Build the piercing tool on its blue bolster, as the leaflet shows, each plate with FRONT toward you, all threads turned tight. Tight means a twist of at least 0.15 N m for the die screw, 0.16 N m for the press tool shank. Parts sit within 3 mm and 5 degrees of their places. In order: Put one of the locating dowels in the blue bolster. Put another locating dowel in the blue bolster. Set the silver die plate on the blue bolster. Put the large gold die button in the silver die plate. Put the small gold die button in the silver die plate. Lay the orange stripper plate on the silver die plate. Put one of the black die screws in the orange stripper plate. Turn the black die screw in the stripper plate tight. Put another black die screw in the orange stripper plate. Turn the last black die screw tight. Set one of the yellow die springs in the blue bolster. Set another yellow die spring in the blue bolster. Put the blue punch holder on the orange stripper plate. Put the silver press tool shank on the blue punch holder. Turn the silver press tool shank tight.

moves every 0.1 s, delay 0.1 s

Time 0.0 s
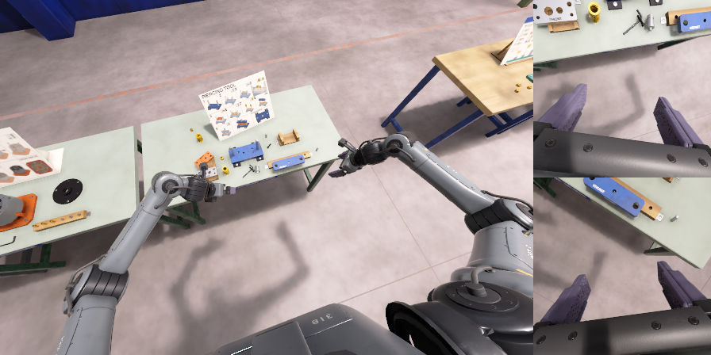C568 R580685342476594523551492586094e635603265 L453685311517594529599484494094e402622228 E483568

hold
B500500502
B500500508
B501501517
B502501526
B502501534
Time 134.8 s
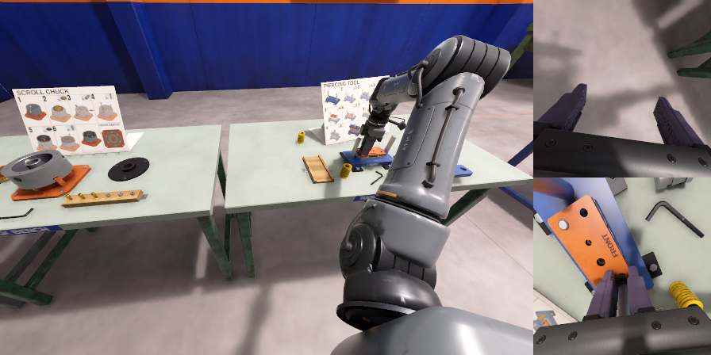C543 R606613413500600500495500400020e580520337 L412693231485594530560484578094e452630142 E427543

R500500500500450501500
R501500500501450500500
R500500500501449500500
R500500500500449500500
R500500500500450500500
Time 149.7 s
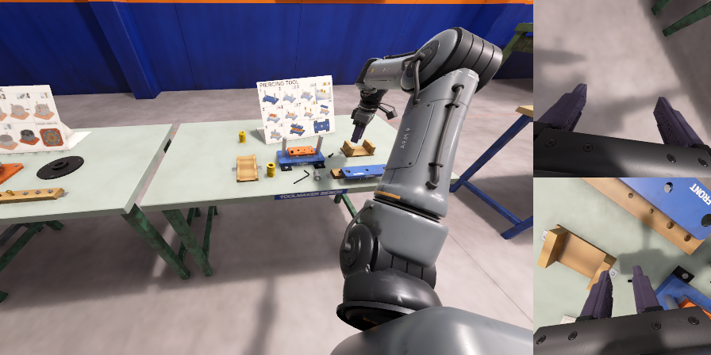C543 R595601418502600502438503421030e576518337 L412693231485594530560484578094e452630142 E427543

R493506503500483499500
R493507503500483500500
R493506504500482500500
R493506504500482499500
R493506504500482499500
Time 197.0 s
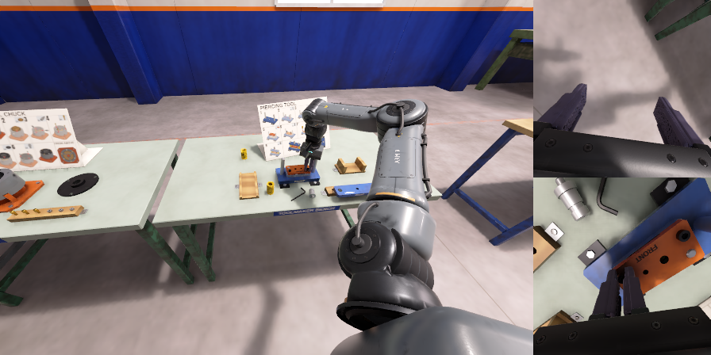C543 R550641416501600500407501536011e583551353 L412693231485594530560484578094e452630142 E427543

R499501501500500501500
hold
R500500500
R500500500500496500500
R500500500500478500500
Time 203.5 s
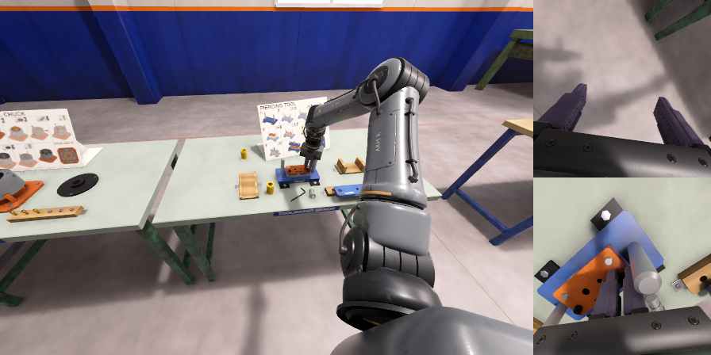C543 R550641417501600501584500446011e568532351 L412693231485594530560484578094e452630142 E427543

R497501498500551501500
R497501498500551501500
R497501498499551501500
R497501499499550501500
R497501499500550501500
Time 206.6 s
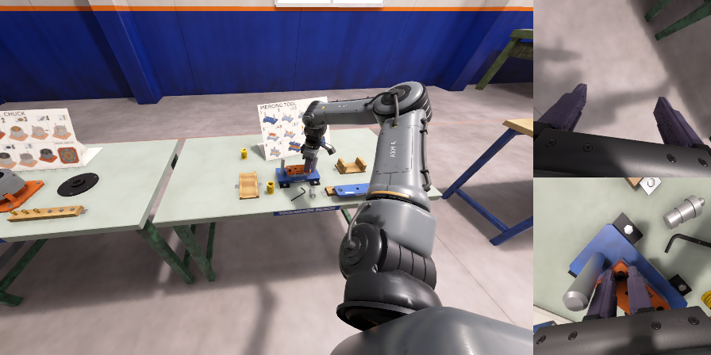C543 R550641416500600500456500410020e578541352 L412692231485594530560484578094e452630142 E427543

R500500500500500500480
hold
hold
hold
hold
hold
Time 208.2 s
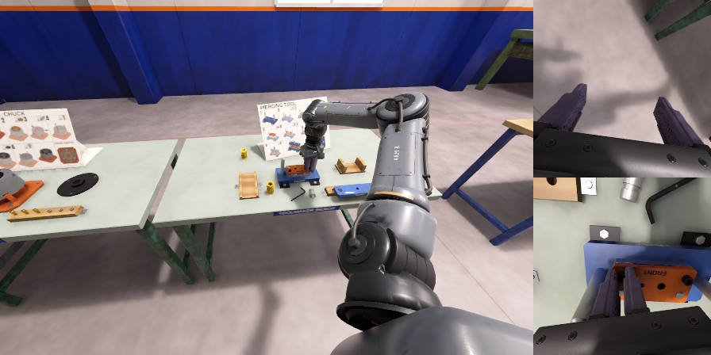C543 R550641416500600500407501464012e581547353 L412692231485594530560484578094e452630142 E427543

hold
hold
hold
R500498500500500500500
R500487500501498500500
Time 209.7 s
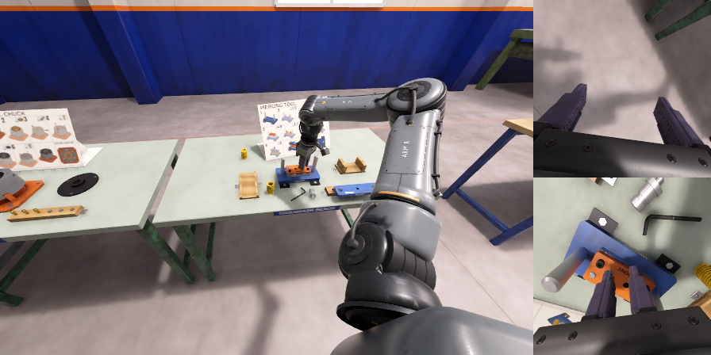C543 R542634412500600506439505421022e582539349 L412692231485594530560484578094e452630142 E427543

R491501494502482500500
R491501495502482500500
R491500495502481500534
R491500495502482499500
R491500494502482499500
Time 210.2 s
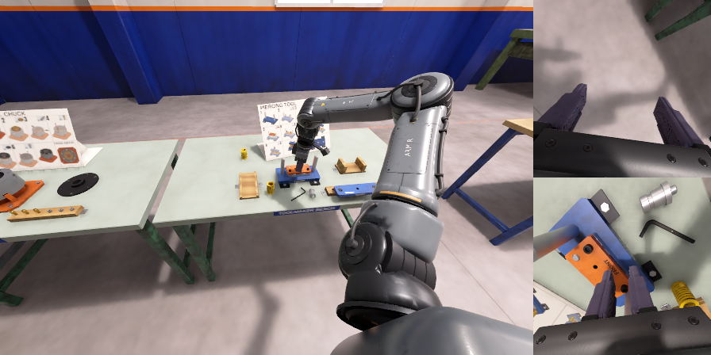C543 R537634408497599510474509404022e582536347 L412692231485594530560484578094e452630142 E427543

R491501494502482499500
R491501495502482499500
R491500495503482499500
R491500495503482499500
R491501494502482498500
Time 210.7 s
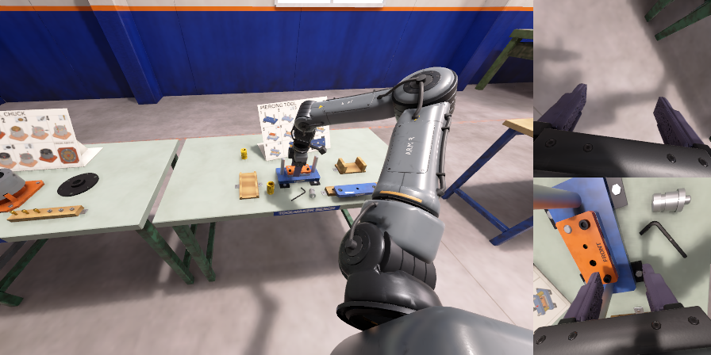C543 R532634405495599513506514401056e582534346 L412692231485594530560484578094e452630142 E427543

R491501494503482498500
R491500495503482498500
R491500495503482498500
R491500495503482498500
R491501494503483498500
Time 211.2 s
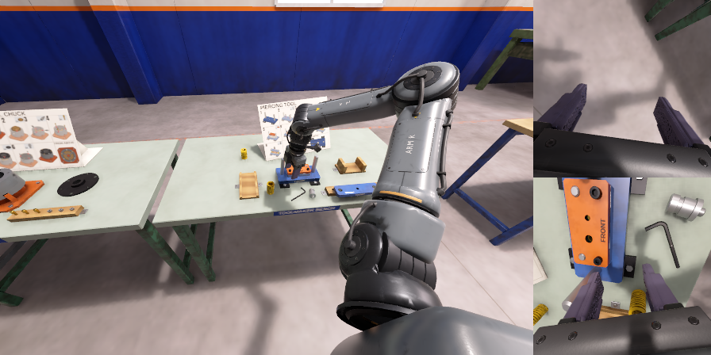C543 R527635402494598517540518410056e581531346 L412692231485594530560484578094e452630142 E427543

R491501494503483498500
R491500495503482497500
R491500495503482497500
R491500494503482497500
R491500495503482497500
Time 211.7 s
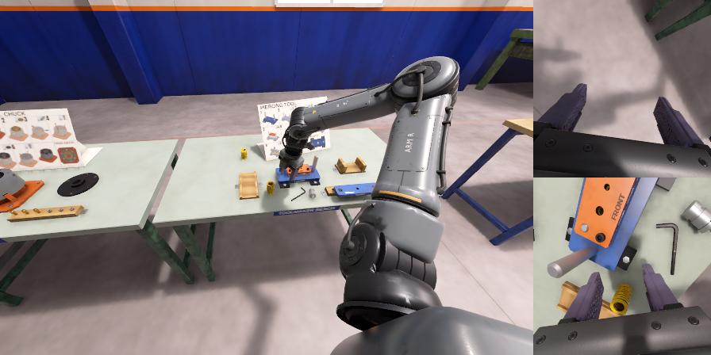C543 R522635399493598520569520430056e579529345 L412692231485594530560484578094e452630142 E427543

R492501495503483497500
R491501495503483497500
R491500495504482496500e492493499
R491500494504483496500
R491501494503483496500
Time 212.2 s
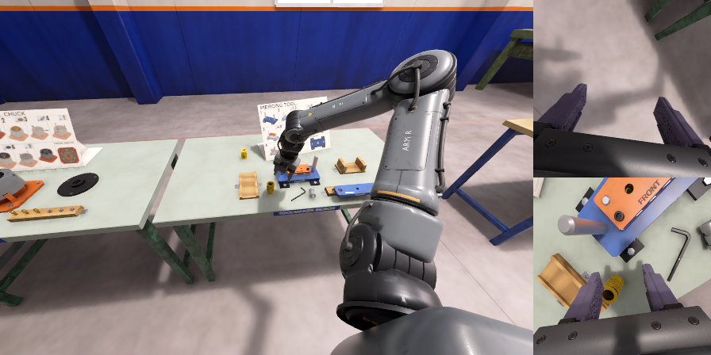C543 R517635396492597524589518459056e576527345 L412692231485594530560484578094e452630142 E427543

R491501495503482496500
R491500495504482496500
R491500495504483496500
R491500494503483496500
R491500494503483496500
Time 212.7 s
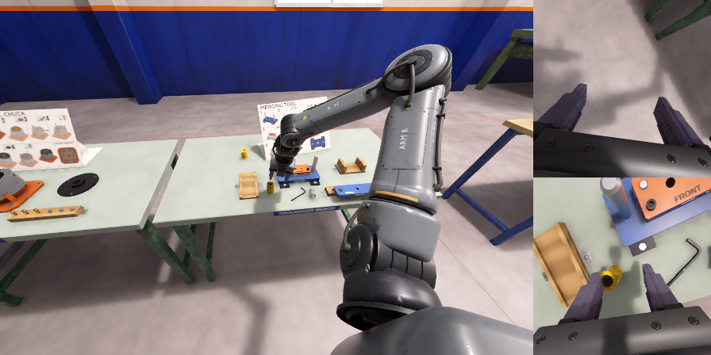C543 R512635393491596528599512492056e572525345 L412693231485594530560484578094e452630142 E427543

R491500495504483496500
R491501495504482496500
R491501495503482496500
R491500494503483496500
R492500495503485497500
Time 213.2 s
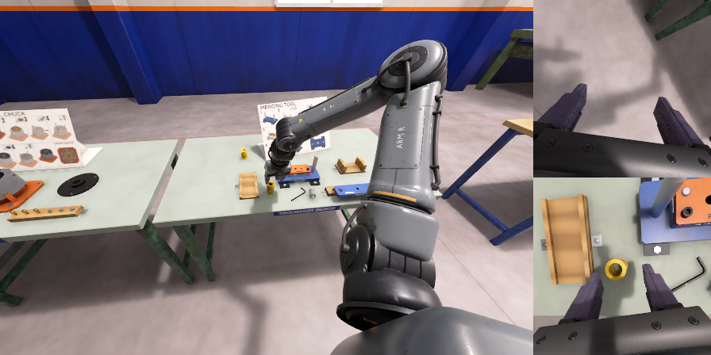C543 R507636390488594531596503527056e569523345 L412693231485594530560484578094e452630142 E427543

R495500497502491498500
R498500499501496499500
hold
hold
R498514505
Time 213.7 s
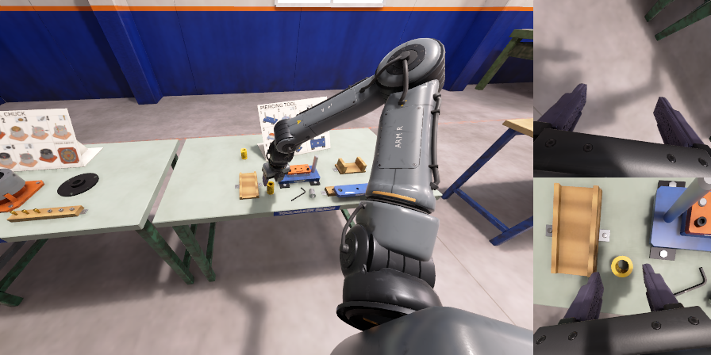C543 R505636389487594532592500538056e568522345 L412692231485594530560484578094e452630142 E427543

R496528509
R497527509e490517515
R498518506
R499510503
hold
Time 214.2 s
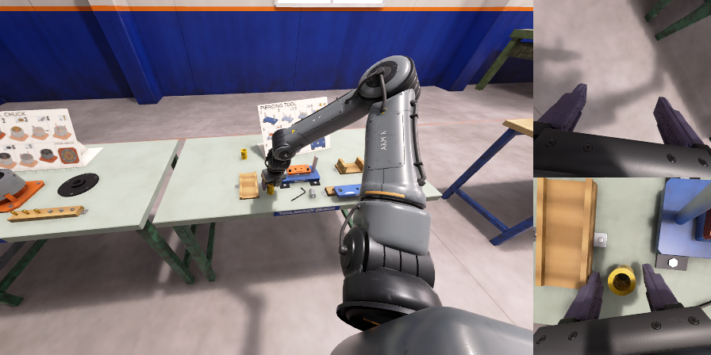C543 R504647393487594531592500538056e564530351 L412693231485594530560484578094e452630142 E427543

hold
R500499500500500500460
R500500500500500500460
R500500500500500500460
hold
R500500500500500500460
R500500500500500500490
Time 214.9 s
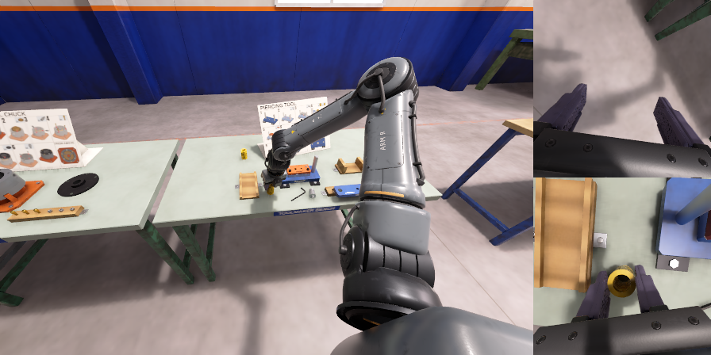C543 R504647393487594531592500538034e564530351 L412693231485594530560484578094e452630142 E427543

R500500500500500500490
R500500500500500500490
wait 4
R501485501
R502469503
R504458508
R506454510
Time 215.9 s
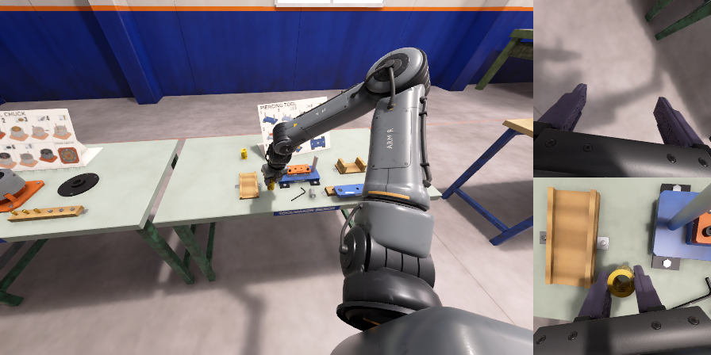C543 R504638393487594531592500538033e565526348 L412693231485594530560484578094e452630142 E427543

R506453511
R507454512e515489484
R510459517e520501492
R514466524e517505497
R519481532
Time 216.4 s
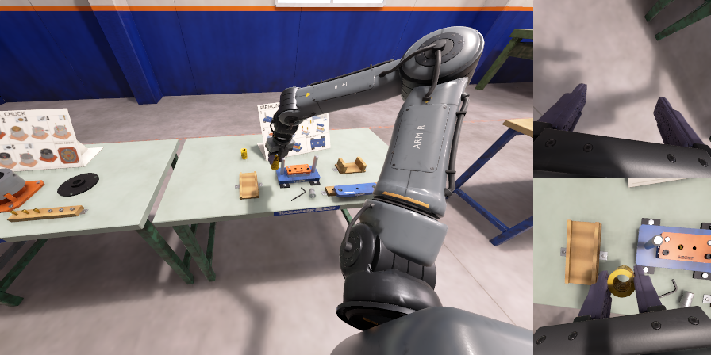C543 R509614401487594531592500538033e574518339 L412693231485594530560484578094e452630142 E427543

R522495537
R519506530
R512510520
R506507510
R502503504
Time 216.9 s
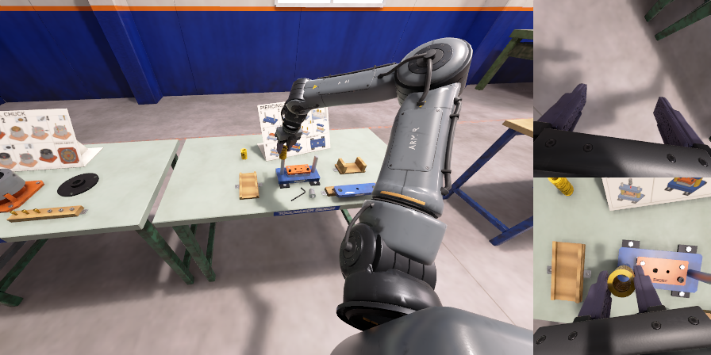C543 R518614417487594531592500538033e575522342 L412693231485594530560484578094e452630142 E427543

hold
hold
hold
R500502500
R501504500
R501505499
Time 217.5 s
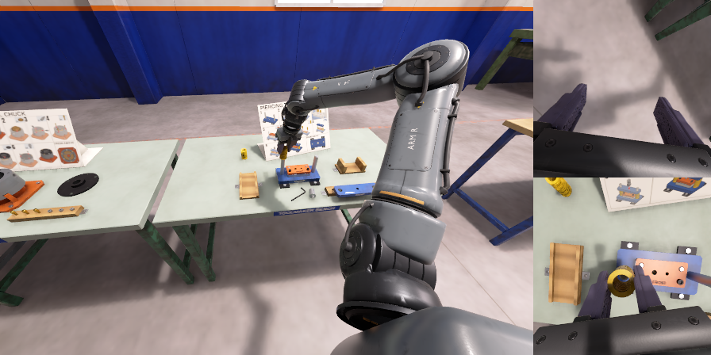C543 R518615417487594531592500538033e575523342 L412693231485594530560484578094e452630142 E427543

R500504499
R500504500
R500504501
hold
R500500500
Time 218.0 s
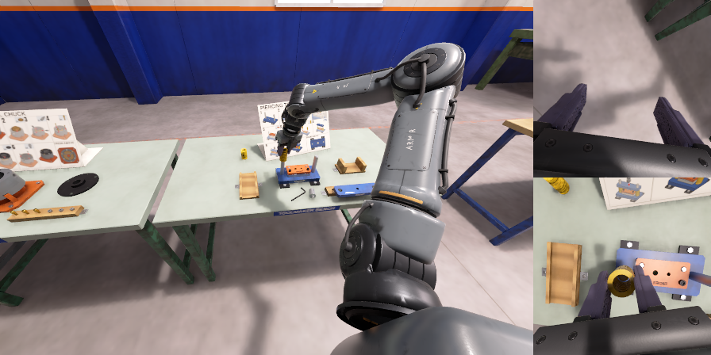C543 R518617417487594531592500538033e575524343 L412693231485594530560484578094e452630142 E427543

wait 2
R500510500
R500521500
R500525500
R500524500
R500524500
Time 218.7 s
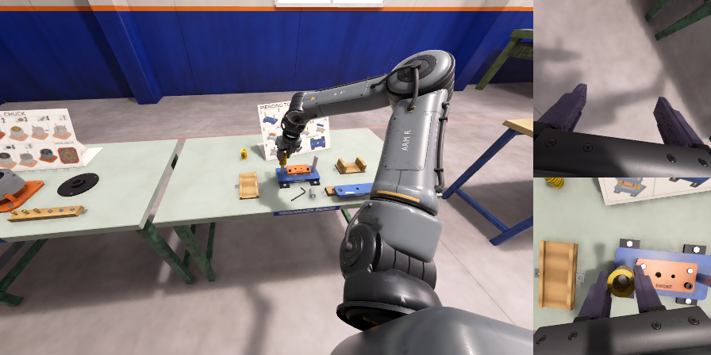C543 R519626417487594531592500538033e575529347 L412693231485594530560484578094e452630142 E427543

R500523500
R501523500
R500521500
R500517500
R500511500
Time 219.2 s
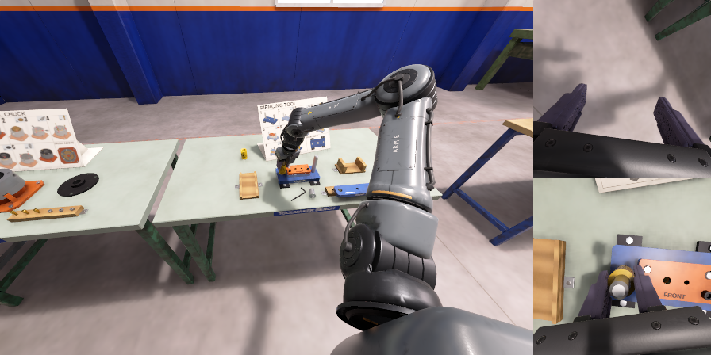C543 R518638417487594531592500538033e574534350 L412693231485594530560484578094e452630142 E427543

R500505500
hold
hold
R500504500500500500510
hold
hold
